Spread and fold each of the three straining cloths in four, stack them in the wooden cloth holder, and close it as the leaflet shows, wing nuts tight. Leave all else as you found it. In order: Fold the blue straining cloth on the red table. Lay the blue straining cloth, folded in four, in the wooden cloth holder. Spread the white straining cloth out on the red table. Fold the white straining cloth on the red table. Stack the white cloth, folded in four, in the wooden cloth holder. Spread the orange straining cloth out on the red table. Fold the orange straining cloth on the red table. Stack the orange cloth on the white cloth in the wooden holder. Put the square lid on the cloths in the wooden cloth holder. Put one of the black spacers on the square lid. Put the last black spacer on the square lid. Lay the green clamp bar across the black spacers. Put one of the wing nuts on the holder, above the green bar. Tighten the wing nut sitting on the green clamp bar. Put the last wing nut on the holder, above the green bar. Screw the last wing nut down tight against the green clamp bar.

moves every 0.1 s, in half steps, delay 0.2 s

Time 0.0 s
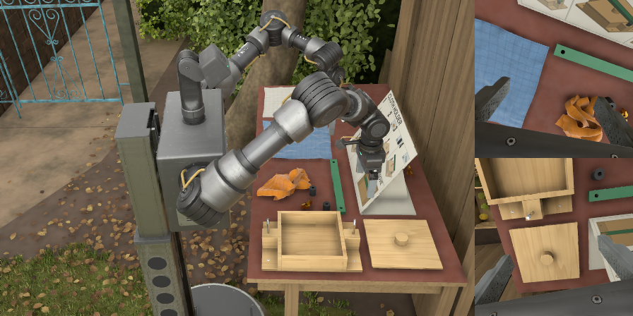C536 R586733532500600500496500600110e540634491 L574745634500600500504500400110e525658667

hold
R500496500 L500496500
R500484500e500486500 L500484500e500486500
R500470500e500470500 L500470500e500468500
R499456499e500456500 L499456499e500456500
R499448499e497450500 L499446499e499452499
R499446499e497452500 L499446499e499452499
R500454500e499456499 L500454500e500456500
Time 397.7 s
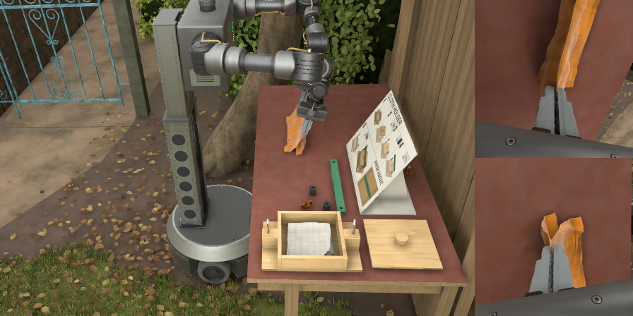C536 R555768656475597502403475507002e549670607 L559768715475597502403475507002e569674769

R528528496500500503500 L527528501500500503500
R528530496 L527530501
R527530498500500503500 L528530502500500503500
R525530497 L528530502
R528528496499500501500 L528528502501500501500
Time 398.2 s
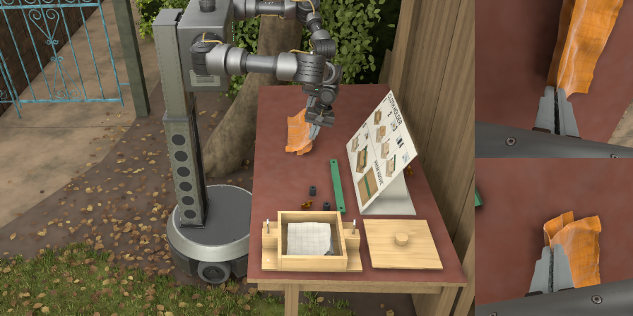C536 R563775656473596502404473507002e551674612 L567775715473596502404473507002e568678766

R528530496499498501500 L527528501501500501500
R527528495499498501500 L527528501500500503500
R525528497500500503500 L527530501500500503500
R527530498 L527530501
R525530497499500501500 L526530502501500501500
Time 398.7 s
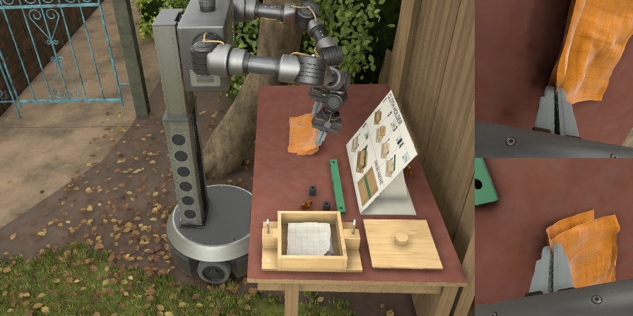C536 R569782655471596502404471506002e553679618 L574782714470596502405470506002e567683760

R520524497497500503500 L521524501501500501500
R514516497 L516516501501500501500
R508508497 L509508503
L503504503
R500502500 L500502503
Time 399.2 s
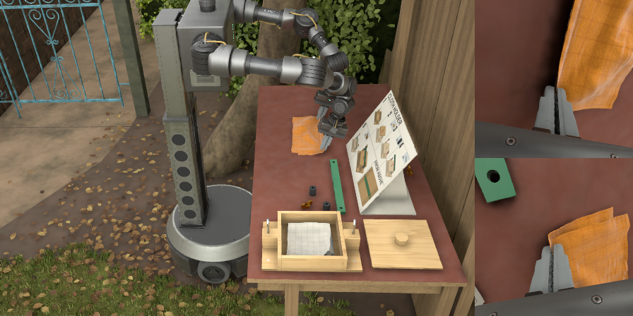C536 R575787655469595502405469507002e555684625 L579787714469595502405469506002e565688753

hold
hold
hold
R503500497500500500517 L503500503500500500517
R504500498500500500528 L506500503500500500528
R506500497 L506498503
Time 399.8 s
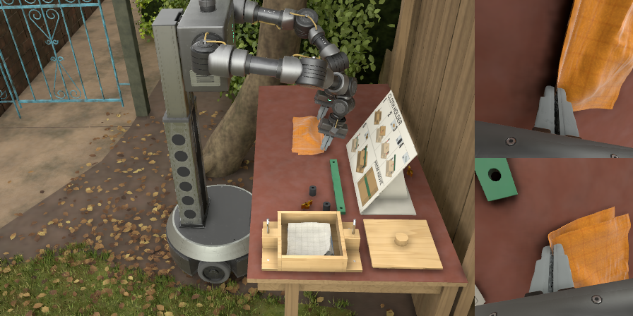C536 R575787655469595502405469507002e555684625 L579788714469595502405469506002e565688753

R507500498500498500525 L506498500500500500525
R508498500 L508498500
R507498501 L508498500
R508498500 L508498500
R508496500499500499505 L508498500501500499505
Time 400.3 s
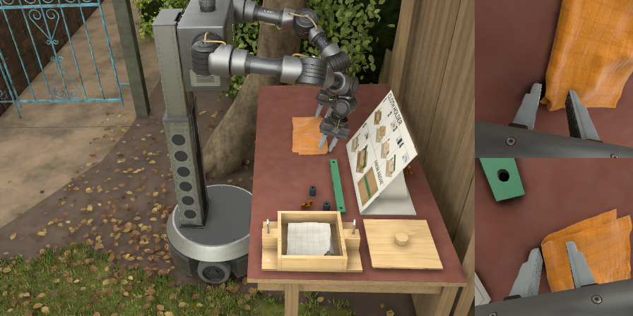C536 R576787655469595502405469506033e555684626 L581787714469595502405469506033e565688752

R507492501500500497500 L506494500500500497500
R504486501500500494500 L504486498500500494500
R503480500500500492500 L503480500500500492500
R503474500498500487505 L501476501500500489505e511468527
R499468499498500484500 L499468501498500484500
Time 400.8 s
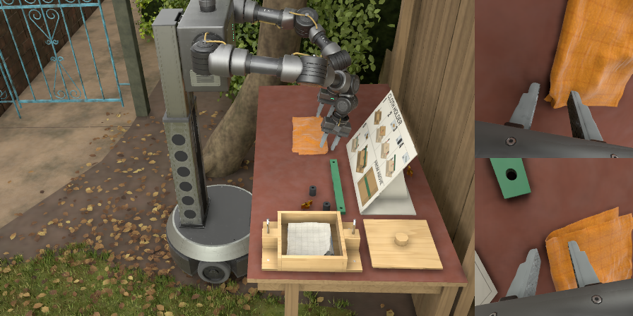C536 R578785655471596502404471506038e555683626 L582785714471596502404471506038e565687752

R496462502500500483500 L496460502500500483500
R490454502499500480500 L490452499498500479500
R487450502499500477500e485452452 L486450500498500479500
R489466500 L490466502498500484500
R494486500500500494503 L497486500500500494503
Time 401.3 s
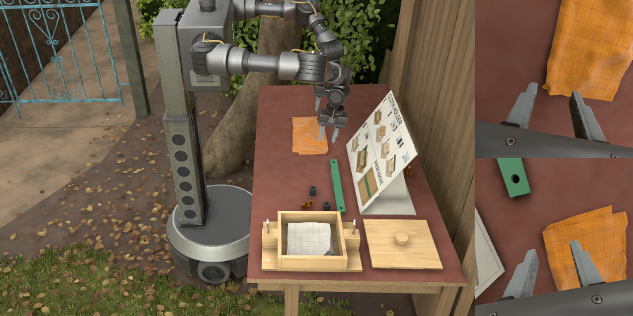C536 R577775655487599500401487506043e553675616 L581775714487599501401487506043e568678761

L500502500
hold
hold
hold
hold
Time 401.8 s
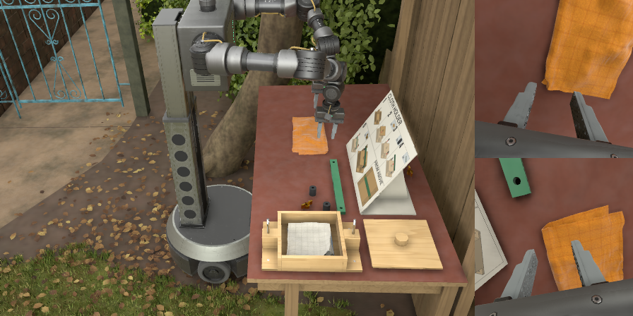C536 R576772655491600500401491506046e551671613 L581773714491600501401491506046e568674764

hold
R499498504500492500500 L497500500494496497500
R496496510500484497500 L493500502490490496506
R493492519501474496500 L487498505483486495500
R491492524501468493503 L483498506479482493509
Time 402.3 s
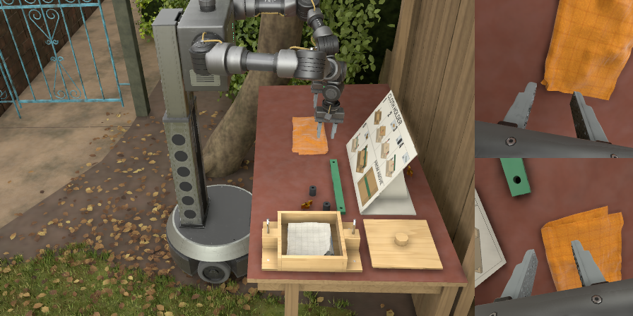C536 R576772655492600500400492503046e551671613 L580773714492600498400492505046e568674766

R489492526501464493500 L482498505476480494500
R491494524501464493500 L483498503476480494503
R491496524501464496500 L484498502479480493500
R489496523501464496500 L486498503479482493500
R491496524500464497500e506486522 L484498502479482493500
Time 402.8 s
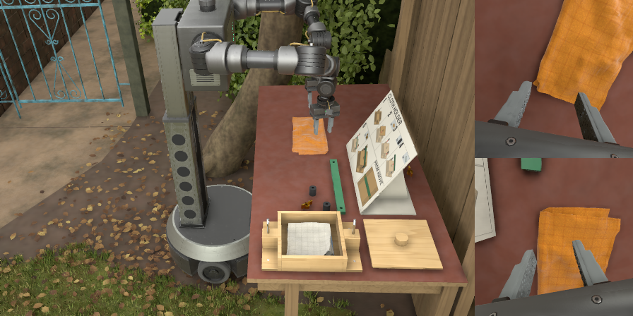C536 R574770661498600500404497473049e552668615 L576772715500598479401498489058e569678783

R491498524500466497500 L483500503480484495500
R491500524501466499500 L486500503481484493500
R491500524501464499503 L487502502481484493503
R491502524500464500500 L487502499483484495500
R489502526500464500500 L486504500483486495500e487522537
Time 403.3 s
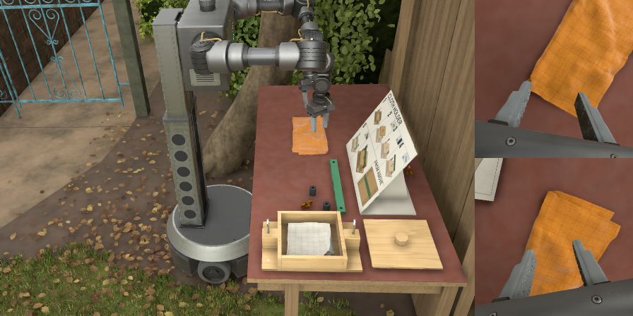C536 R571770668500600500417500444049e553666620 L572772716510592463403500474058e566684798

R489504526500464500500 L486504500484486493500e487524534
R491506524500464500500 L486506500484486493503
R492506526500464500500 L489506497483486495503
R491510524500464500500 L489512500481486493503
R491510527500464500503e505496530 L489512497483486492500
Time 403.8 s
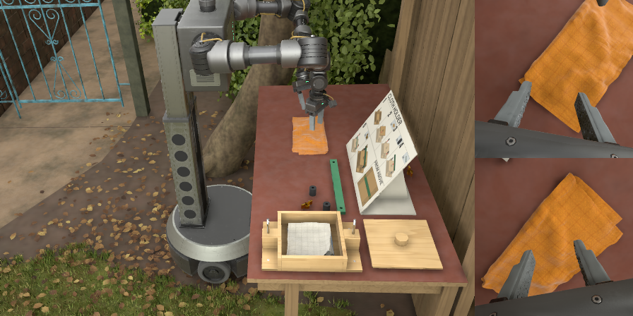C536 R569771674500600500439500420052e555666626 L569773716521585452408500461060e562691807

R491512527500464500500 L486512498486488492500
R491512527500464500500 L489512497486488492500
R489514526500464500500 L490512496484488493500
R489516526500464500500 L489514495486488492500
R491516524500466500500 L487514496487490490500
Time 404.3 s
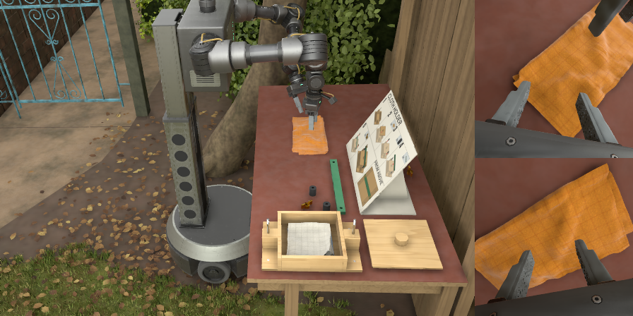C536 R567774681500600500468500405055e556666633 L566776715532576443413500451061e556703815

R493512521500472500500 L490512499490492493500
R495510514500480500500 L496508499493494496500
R497506506500490500500 L499504499
R500502500 L500502500499498499500
hold
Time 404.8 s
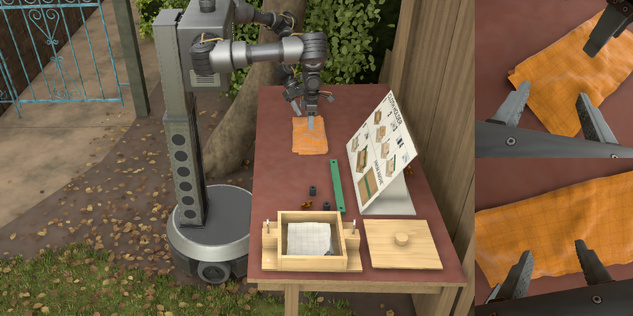C536 R565777686500600499493499400055e557668640 L564779715540569440417500444061e548715820

L499500499
hold
R500504500 L493496499499498499500
R500510500 L482488499497494497500
R499514499 L469484498496492496500
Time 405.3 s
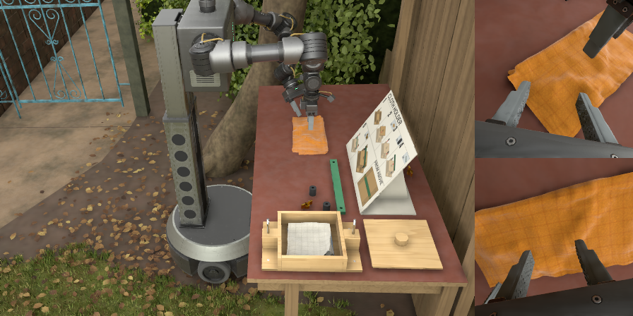C536 R565777686500600499493499400055e557668640 L564779714541568440417500444061e548716821

R500514500 L464482494494490494500e470538505
R500516500e501522496 L464482491493488493500e460552501
R499516501e501530493 L466480490493488493500
R499518499e501528493 L464482488491488495500
R500516500 L464482485491486495500
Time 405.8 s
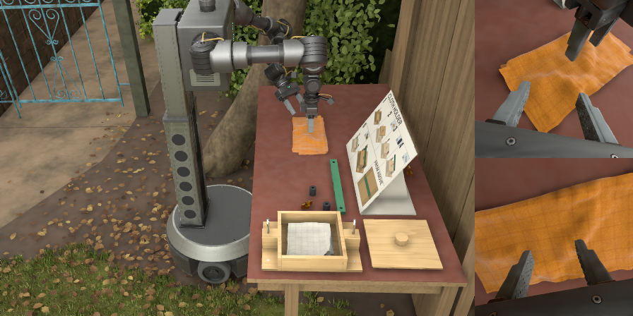C536 R565781686500600499493499400055e557671640 L556775713549564440423500437061e542723821

R500514500 L464482483493486493500
R499514501 L467484482496486493500
R499516499 L468486478496484493500e329632395
R499516499 L468488475496480493500e308614365
R500516497 L464490474496478493500e295586350
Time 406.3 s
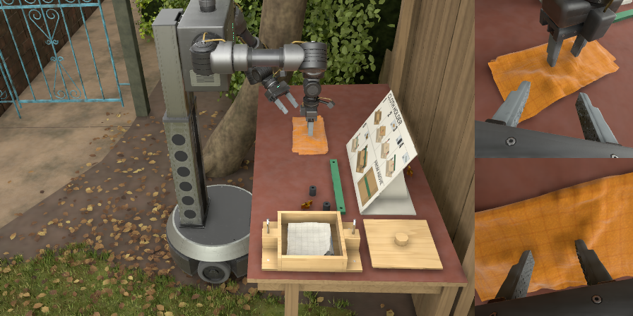C536 R565785686500600499493499400055e557677640 L546770709558558443430499429061e517751813

R500518500 L461492474497476494500e302552354
R500516500 L467490477498478493500e340520381
L481492485500486494500
hold
hold
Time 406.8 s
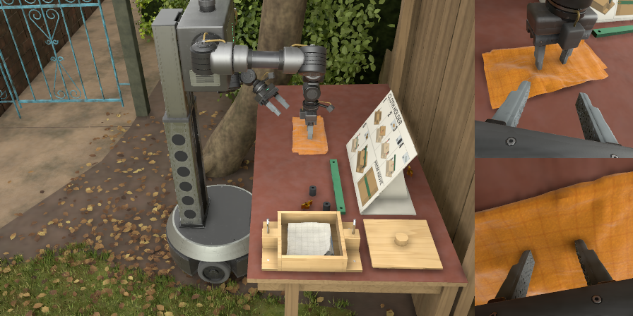C536 R565789686500600500493500400055e557680640 L537767703569554452443500418061e471770781

hold
R500502500
R499502499500500500490
hold
R500504500
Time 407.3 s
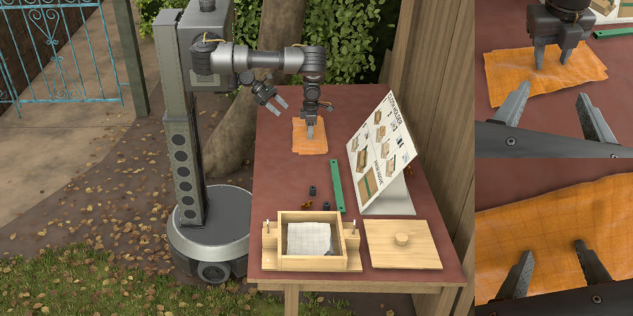C536 R565789686500600500493500400055e557680640 L537767703570553453444500417061e467770778

R500504500500500500490
hold
R499504499499500501497
hold
hold
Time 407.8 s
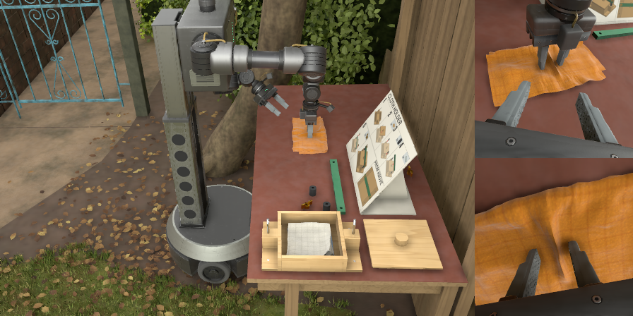C536 R565789686500600500493500400036e557680640 L537767702570553453444500417061e467770778

R500504500500500500492
hold
R500504497500500500490
hold
hold
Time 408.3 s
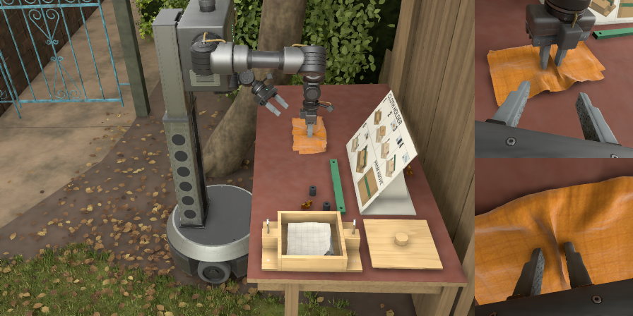C536 R565789686500600500493500400021e557680640 L537767702570553453444500417061e468770778

R500504497500500500491
R500504497500500500491
R500504500500500500495
hold
hold
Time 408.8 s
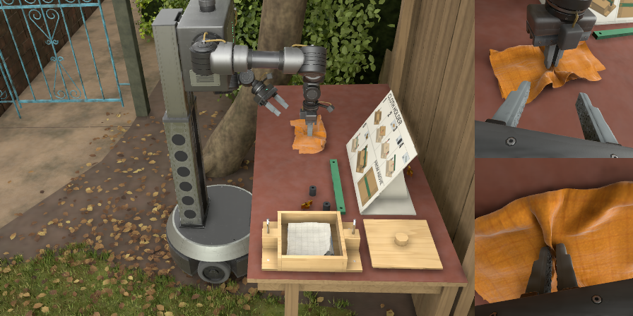C536 R565789686500600500493500400008e557680640 L537767703570553453444500417061e468770778

hold
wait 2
R500506497499500501510
R500504497
hold
R500504500
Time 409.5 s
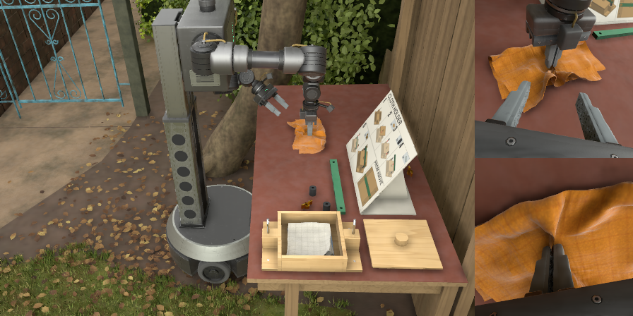C536 R565789686500600500493500400002e557680640 L537767702570553453444500417061e467770778

hold
hold
R500504500500498500509
hold
R500504500500500500509
hold
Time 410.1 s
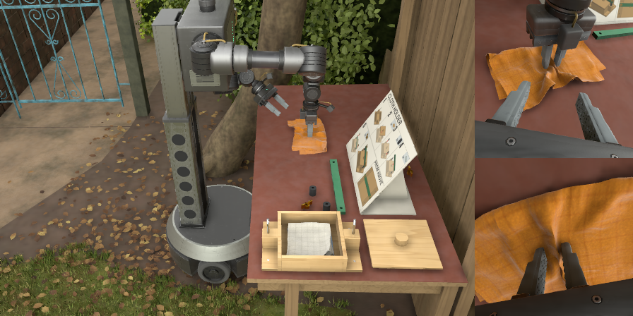C536 R565789686500600500494500400021e557680640 L537767702570553453444500417061e467770778

R499504501500500500509
hold
hold
R500504500
R500504500500500500510
hold
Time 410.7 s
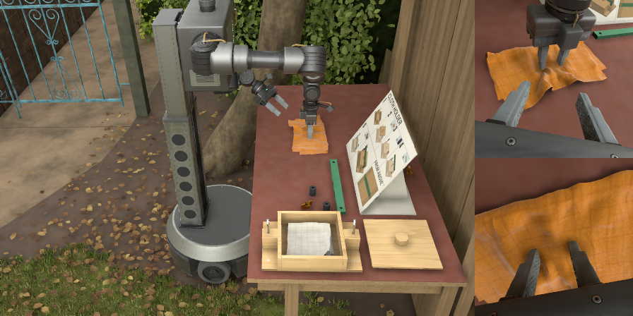C536 R565789686500600500493500400038e557680640 L537767702570553453444500417061e467770778

hold
hold
R499504501499500501507
hold
R500504500500500500500
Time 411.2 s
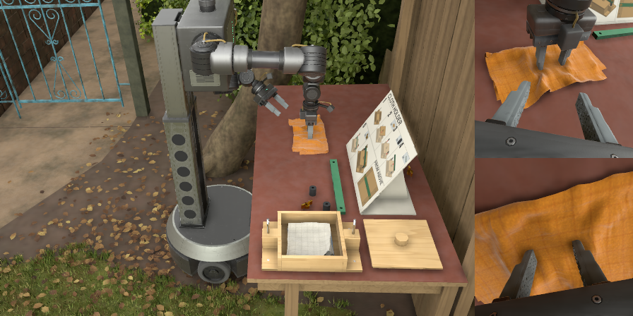C536 R565789686500600500493500400054e557680640 L537767702570553453444500417061e467770778

R500504500
hold
hold
R500496500
R500488500
R501478501
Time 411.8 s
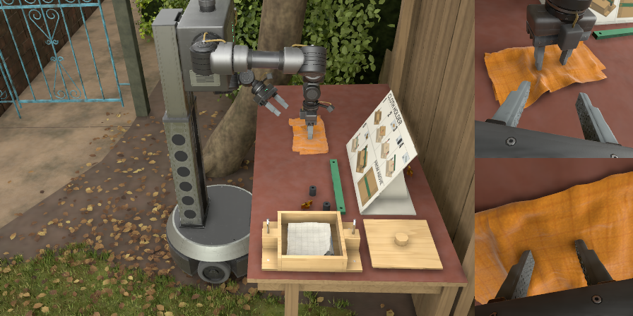C536 R565789686500600500493500400055e557680640 L537767702570553453444500417061e467770778

R503474500 L500500500
R508474500
R517476500500500500503
R525480499
R530486498
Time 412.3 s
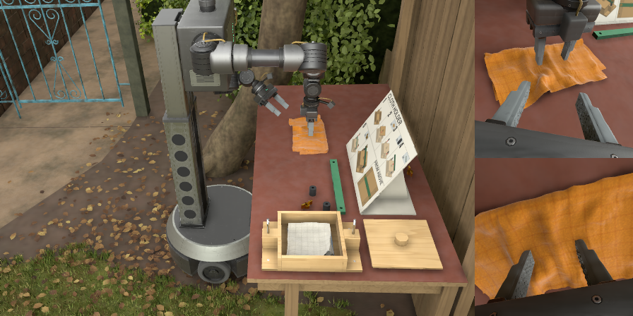C536 R566784686500600500493500400055e557676639 L537767702570553453444500417061e468770778

R530492498
R530498498
R530502498
R530504498
R524506498
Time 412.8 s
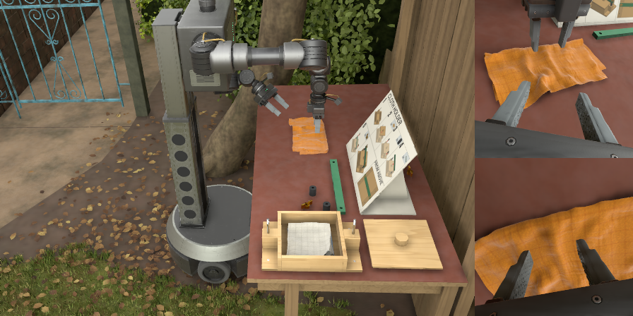C536 R573781686500600500494500400058e557674640 L537767702570553453444500417061e468770778

R517506500
R508504500
hold
R500500500
hold
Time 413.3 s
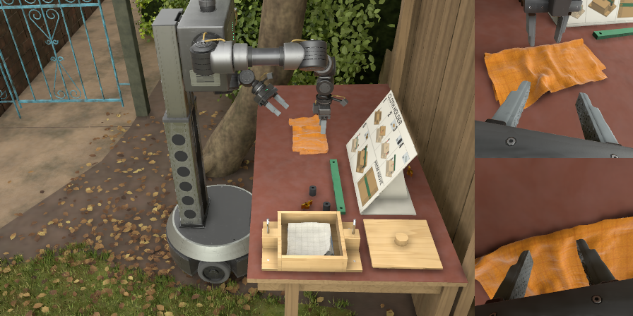C536 R578782685500600500493500400058e557675641 L538767702570553453444500417061e468770778

hold
R503502500500500500508
R506506500500500500516
R508512500
R508516500500500500516
R507518498
R504518498
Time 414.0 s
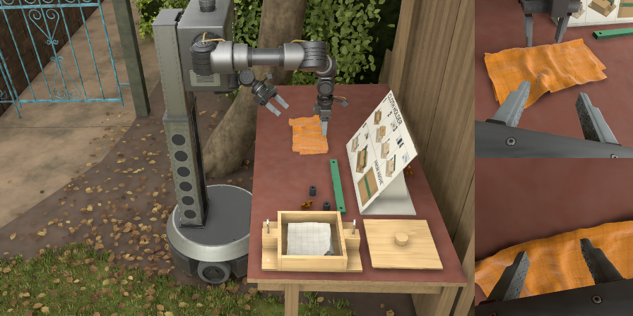C536 R579784685500600500494500400074e557677642 L537767702570553453444500417061e468770778

R503516500
R500518500
R500514500
R500510500
hold
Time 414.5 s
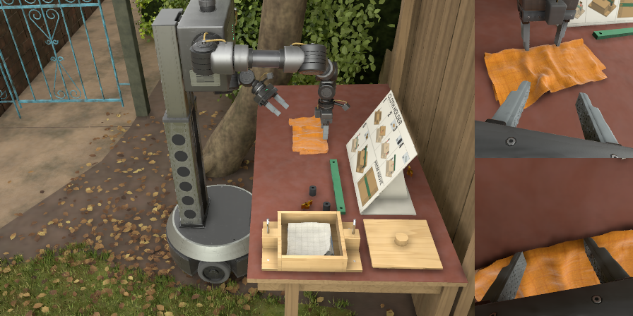C536 R580788685500600500494500400076e557680643 L537767702570553453444500417061e468770778

R500502500
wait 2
R500504500500500500490
R500506500500500500490
R500506500500500500490
R500506500499500501490
